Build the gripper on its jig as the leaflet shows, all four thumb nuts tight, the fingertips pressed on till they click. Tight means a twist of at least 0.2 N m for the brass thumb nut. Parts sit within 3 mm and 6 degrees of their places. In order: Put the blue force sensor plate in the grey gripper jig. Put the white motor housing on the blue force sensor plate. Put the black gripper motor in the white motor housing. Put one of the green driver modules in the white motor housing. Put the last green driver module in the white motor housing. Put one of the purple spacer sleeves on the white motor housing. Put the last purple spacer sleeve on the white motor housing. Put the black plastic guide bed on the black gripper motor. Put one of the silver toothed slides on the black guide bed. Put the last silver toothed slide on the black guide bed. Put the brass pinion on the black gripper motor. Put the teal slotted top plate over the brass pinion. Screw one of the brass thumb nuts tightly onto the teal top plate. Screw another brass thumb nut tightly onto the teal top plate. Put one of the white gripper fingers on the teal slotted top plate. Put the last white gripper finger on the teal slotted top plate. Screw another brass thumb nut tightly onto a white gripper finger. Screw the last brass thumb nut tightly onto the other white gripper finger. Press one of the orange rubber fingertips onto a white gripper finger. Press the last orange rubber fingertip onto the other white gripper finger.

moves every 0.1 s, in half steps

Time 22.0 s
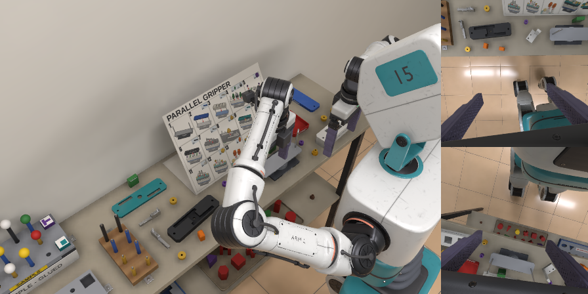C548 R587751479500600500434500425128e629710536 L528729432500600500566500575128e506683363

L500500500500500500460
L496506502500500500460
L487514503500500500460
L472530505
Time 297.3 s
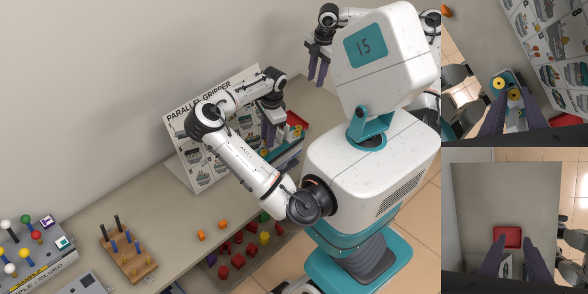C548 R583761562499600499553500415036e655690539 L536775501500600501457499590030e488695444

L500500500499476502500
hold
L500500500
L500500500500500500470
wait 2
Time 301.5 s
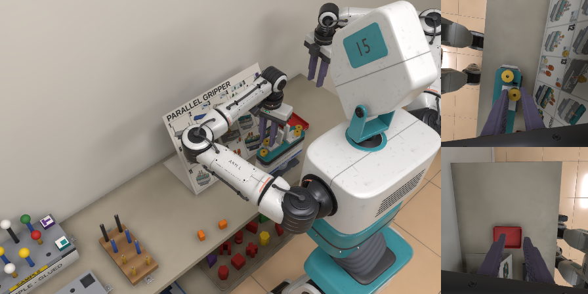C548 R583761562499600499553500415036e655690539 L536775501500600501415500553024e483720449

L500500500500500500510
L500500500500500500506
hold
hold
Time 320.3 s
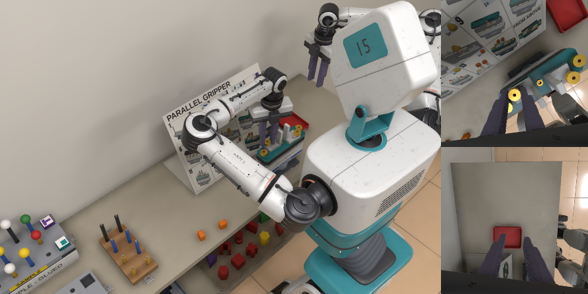C548 R583761562499600499553500415036e655690539 L536776501500600500599500517023e484707447

L500500500502600501500
L500500500500602500500
L500500500499602502500e498512504
L500500500499602502500
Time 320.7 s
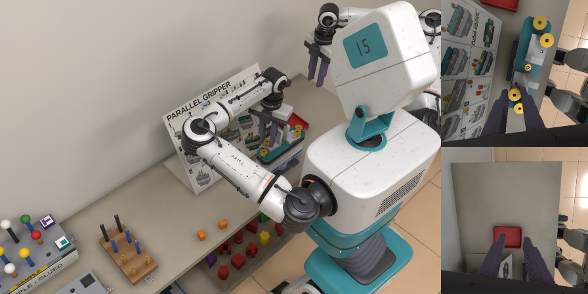C548 R583761562499600499553500415036e655690539 L536776501500600501583500444023e483710447

L500500500500602500500
L500500500500602500500e499510502
L500500500500602500500
L500500500500602500500
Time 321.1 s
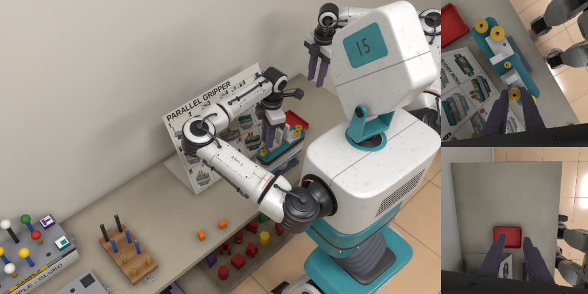C548 R583761562499600499553500415036e655690539 L536776501500600500511500401023e483714448

L500500500500602500500e499510502
L500500500500602500500
L500500500500600500500
L501500498500596500500
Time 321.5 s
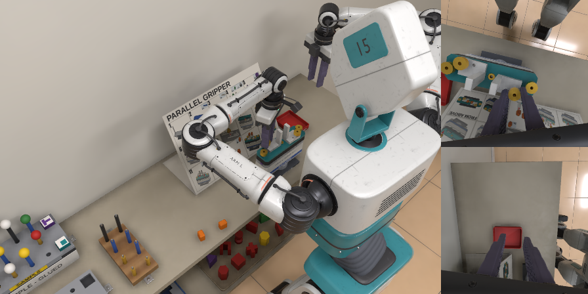C548 R583761562499600499553500415036e655690539 L536776501500600500447500415023e483716448

L501500498500590500500e498506499
L501500498500580500500
L501500498500570500500
L500500500500558500500
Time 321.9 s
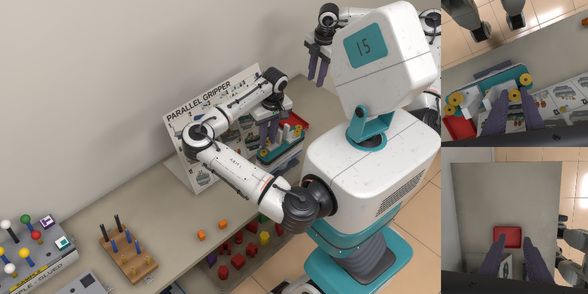C548 R583761562499600499553500415036e655690539 L536776501499600501409500460024e483717449

L500500500500546500500
L500500500500526500500
hold
hold
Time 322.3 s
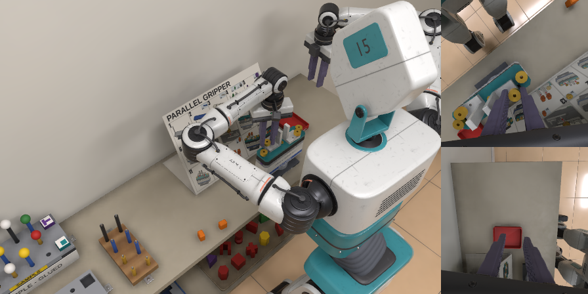C548 R583761561499600499553500415036e655690539 L536776501500600501402500479023e483718449

hold
hold
hold
L501502503
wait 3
L499502502500518500500
L499502502500534500500e500500500
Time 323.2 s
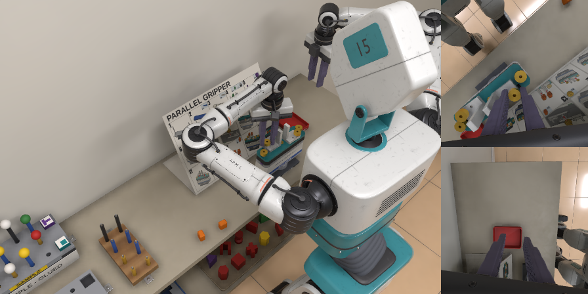C548 R583761561499600499553500415036e655690539 L536776501500600501401500487023e483719449

L500502500500526500500
hold
hold
L500502500500504500510
L500502500500504500507
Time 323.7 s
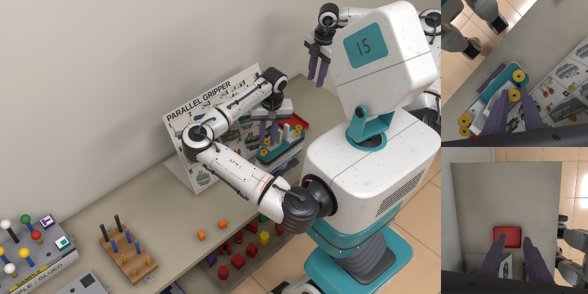C548 R583761561499600499553500415036e655690539 L536776501500600501400500494023e483718449

hold
hold
L500498500
L500486500
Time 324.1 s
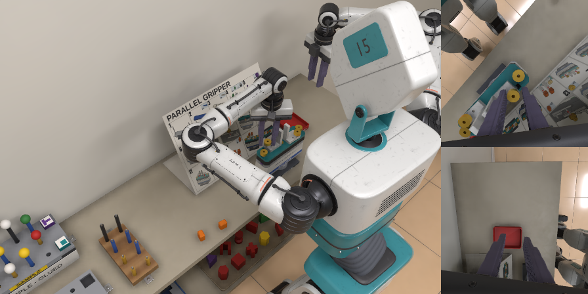C548 R583761562499600499553500415036e655690539 L536776501500600501400500496030e483719449

L500472500
L500452500
L501438498
L501440498e506462497
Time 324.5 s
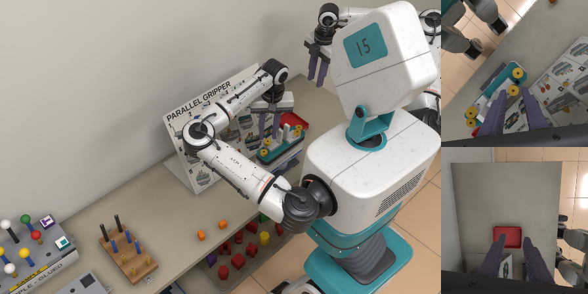C548 R583761562499600499553500415036e655690539 L536766501500600501400500496030e484714449

L497452496500496500500e505458491
L484472483500486500500e490462472
L468490465500472500500e475478457
L449510446498456499500e458498437
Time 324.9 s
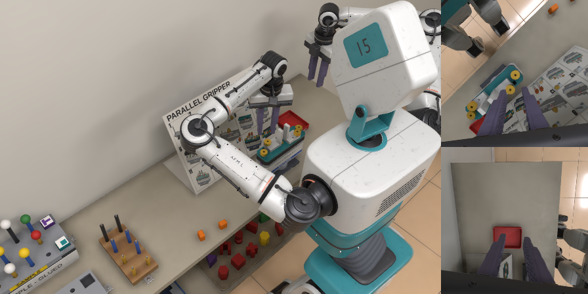C548 R583761562499600499553500415036e655690539 L533760497500600501401500485030e482707443

L436528433498442499500e450512419
L426542421500430500500e447520400
L420550411500422500500
L420554408498420499500
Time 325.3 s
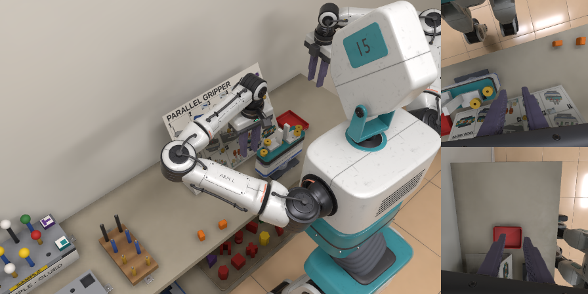C548 R583761562499600499553500415036e655690539 L517768480500600502421501438030e470711421

L420556408498420499500
L419556410498420499500
L421556409497420501500
L426554409497422501500
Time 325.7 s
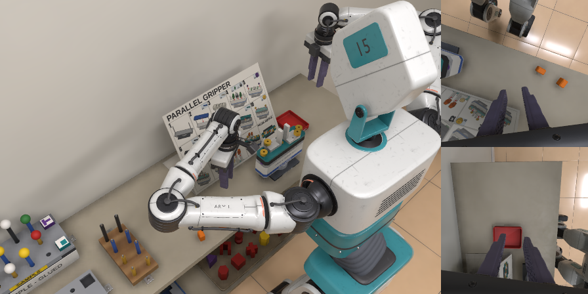C548 R583761561499600499553500415036e655690539 L500780460500600501471501404030e467720392

L431552412497426501500
L440550417499434502500
L450546424499442502500
L462540435500452500500
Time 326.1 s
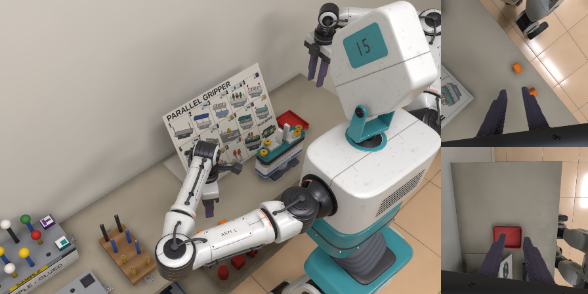C548 R583761561499600499553500415036e655690539 L487791442500600501522501402030e473726367

L472534447498462499500
L482532461497472501500
L489532474499482502500
L495528488
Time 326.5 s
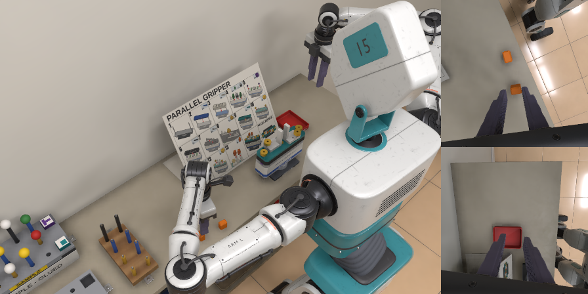C548 R583761562499600499553500415036e655690539 L482799433500600501543501410030e479728357

L497518496500498500500
L500510500
hold
hold
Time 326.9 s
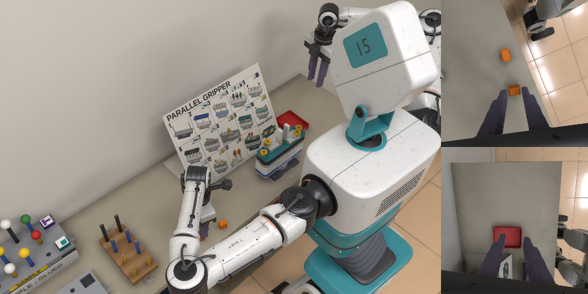C548 R583761562499600499553500415036e655690539 L482801432500600501544501410030e479728357

hold
L499500502500500500511
hold
L500500500
hold
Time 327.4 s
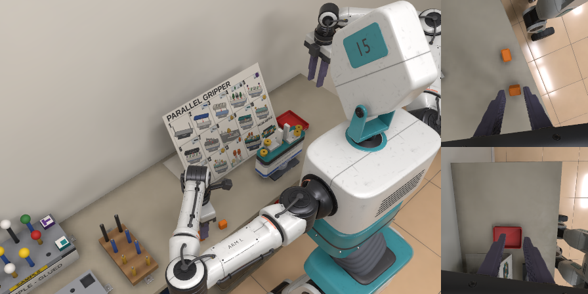C548 R583761562499600499553500415036e655690539 L482801432500600501544501410041e479728357

hold
hold
L500504500
L499514502500498500500
L497524501
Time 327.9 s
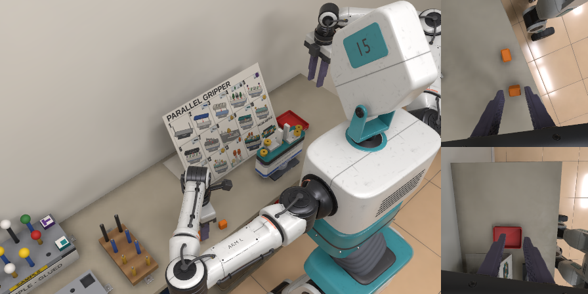C548 R583761561499600499553500415036e655690539 L482803432500600501544501410041e479728357

L498528499
L500526500
L500518500
L500510500
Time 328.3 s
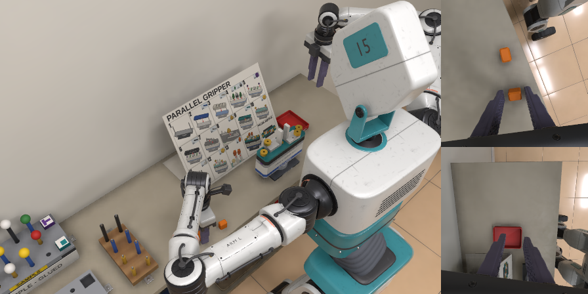C548 R583761562499600499553500415036e655690539 L482808432500600501545501411041e479728358

hold
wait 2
L500500500500500500460
hold
hold
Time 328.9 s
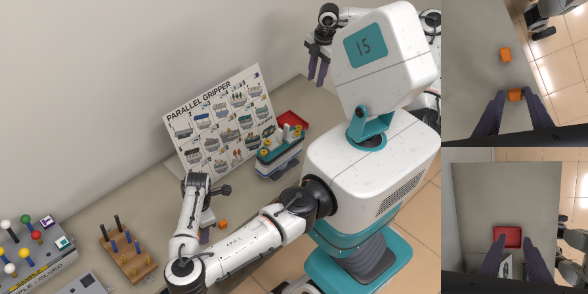C548 R583761562499600499553500415036e655690539 L482809432500600501545501411031e479729358

hold
hold
hold
L500492500
L500478500
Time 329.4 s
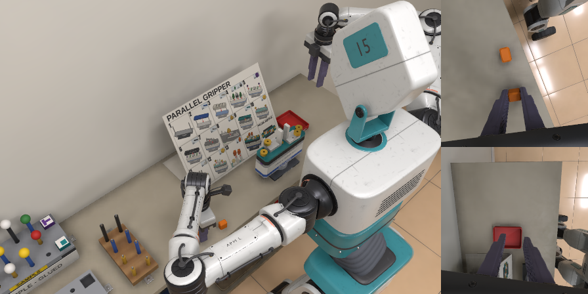C548 R583761562499600499553500415036e655690539 L482808432500600501545501411023e479728358

L507458513500498500500
L518438534
L534428561500496500500
Re500500500 L552426582498494499500e451480601
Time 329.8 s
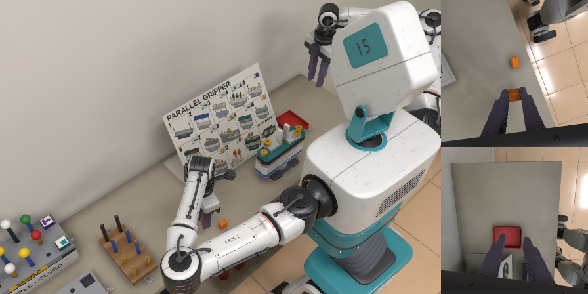C548 R583761561499600499553500415036e655690539 L486796440500600501547501411023e475728364

L566428593498492499500e451470628
L574430595500492500500e463460634
L582434593500492500500
L587436588501492498500
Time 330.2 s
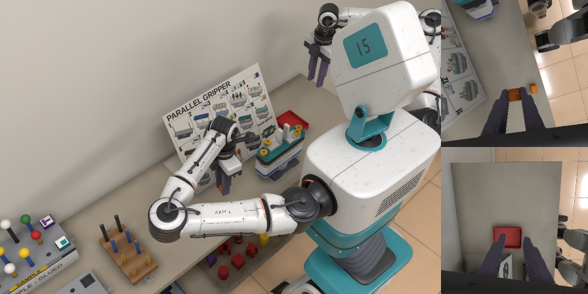C548 R583761562499600499553500415036e655690539 L501780460499600500552501414023e466719394

L590438588501492498500
L590436588503492499500
L590436588503492499500e540446622
L590438588503492499500e551444613
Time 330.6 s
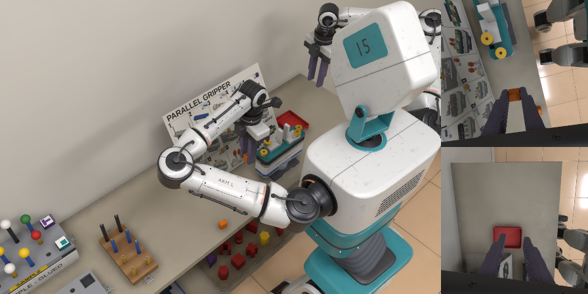C548 R583761562499600499553500415036e655690539 L521766479499600501557501418023e472709423

L587442584503492499500e560448601
L580448576503492499500
L569456566503494499500
L559464556501496498500
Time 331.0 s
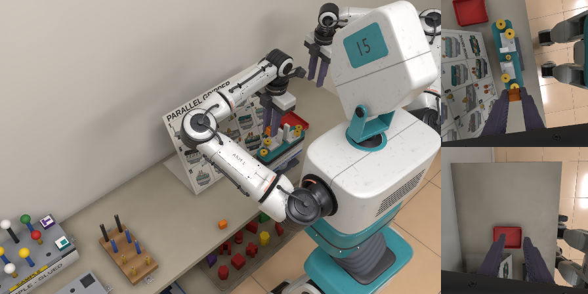C548 R583761562499600499553500415036e655690539 L538755496499600501562501421023e485699444

L545474544501496498500
L532488533503496499500
L520500522
L509510509
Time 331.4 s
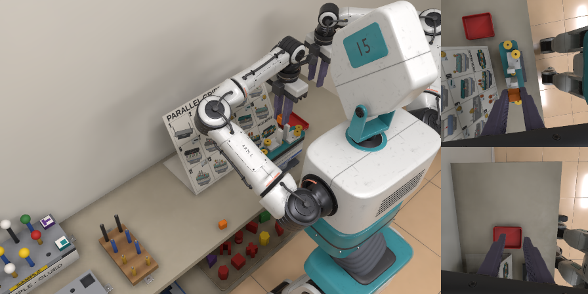C548 R583761562499600499553500415036e655690539 L546751503500600502564501423023e493697451

L501514503
hold
hold
hold
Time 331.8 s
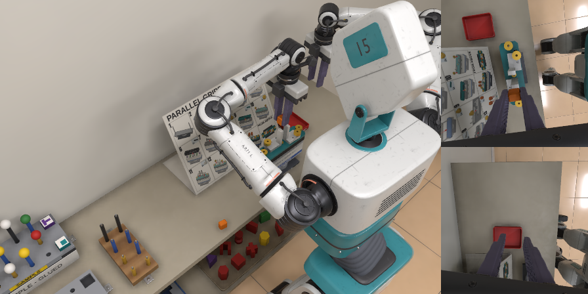C548 R583761562499600499553500415036e655690539 L546753504500600502564502423023e493698452

L500514500
L501528503
L501534503e496510503
L499532502
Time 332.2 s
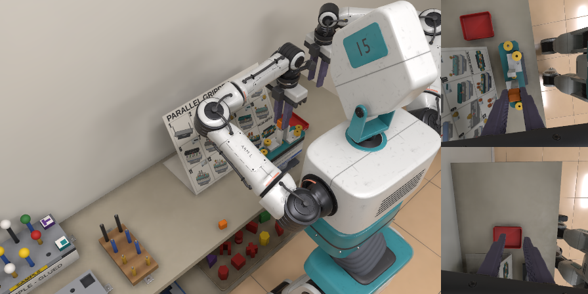C548 R583761562499600499553500415036e655690539 L546758504500600502563501423023e492700452

L500526500
L500522500
L500516500
L499518502
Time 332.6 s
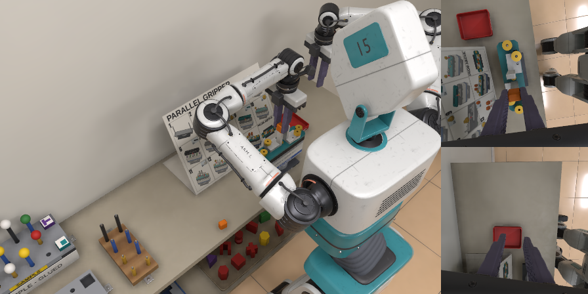C548 R583761561499600499553500415036e655690539 L547762504500600502563501423023e491701452

hold
hold
L496506503
L496496503
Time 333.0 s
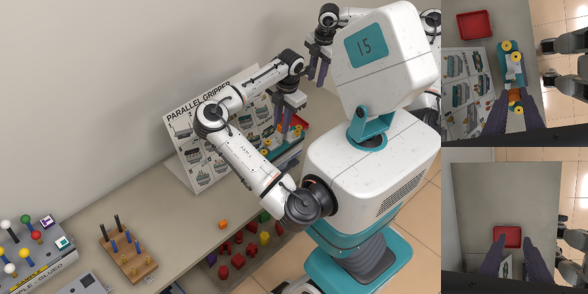C548 R583761561499600499553500415036e655690539 L547762504500600502563501423024e491702452

L496488503
L499482502
hold
L500496500
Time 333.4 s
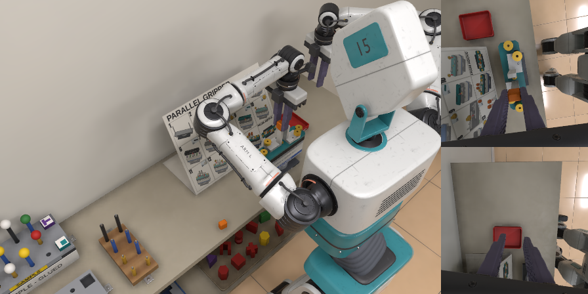C548 R583761561499600499553500415036e655690539 L546759504500600502564502423024e492701452

hold
hold
L500506500500498500500
L500512500
L500516500
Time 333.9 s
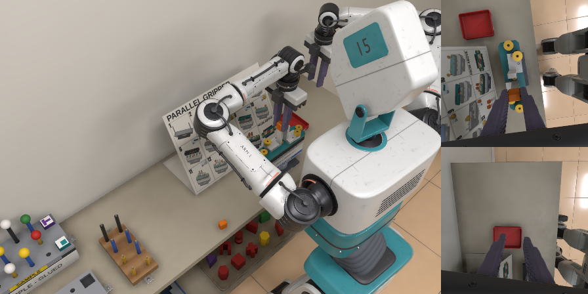C548 R583761562499600499553500415036e655690539 L546760504500600502564502423024e492701453

L500516500
L500514500
L499518502
hold
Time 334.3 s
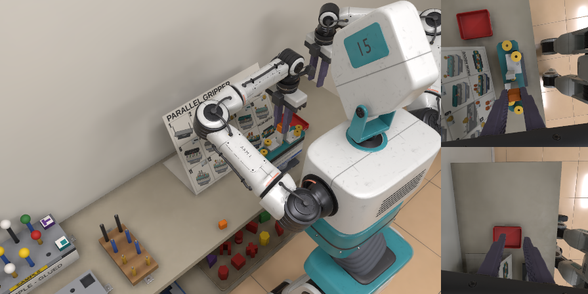C548 R583761561499600499553500415036e655690539 L547762504500600502564501423024e491702453

hold
L495506504
L495496504
L496488503
